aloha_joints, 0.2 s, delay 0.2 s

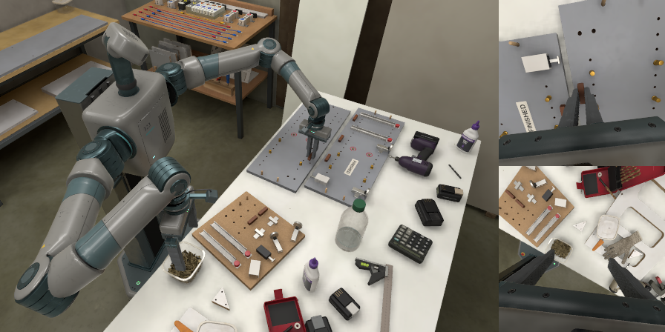R joints 104 71 -71 123 -68 114 -133, 425 -398 1165, 0 0 -100, 18 -98 0, 122. L joints 94 48 -112 90 93 -71 -64, 646 353 865, 0 0 -100, -97 25 0, 13. Torso joints 710. Base. Camera 750 -828 1971, -23 67 -71, 95 30 -2
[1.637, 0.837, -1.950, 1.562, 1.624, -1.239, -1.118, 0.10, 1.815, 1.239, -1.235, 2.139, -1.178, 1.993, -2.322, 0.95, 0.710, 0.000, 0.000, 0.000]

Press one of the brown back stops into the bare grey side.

[1.628, 0.837, -1.977, 1.533, 1.621, -1.206, -1.141, 0.00, 1.814, 1.240, -1.235, 2.140, -1.179, 1.993, -2.321, 0.95, 0.710, 0.000, 0.000, 0.000]
